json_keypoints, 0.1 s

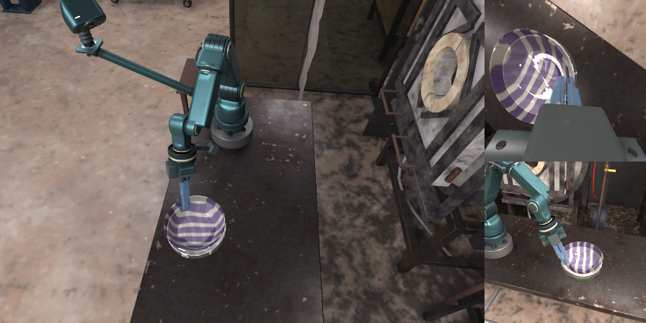R 350 -85 736, 39 0 -92, -81 -48 -34, 3. Camera 742 97 1480, -59 -5 -80, -9 100 1
{"arm": {"points": [303.2, -84.8, 846.9, 359.0, -79.3, 740.2, 340.8, -90.2, 732.5]}}

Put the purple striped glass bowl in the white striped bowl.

{"arm": {"points": [303.4, -84.8, 846.1, 358.4, -79.7, 739.1, 342.3, -89.3, 732.3]}}
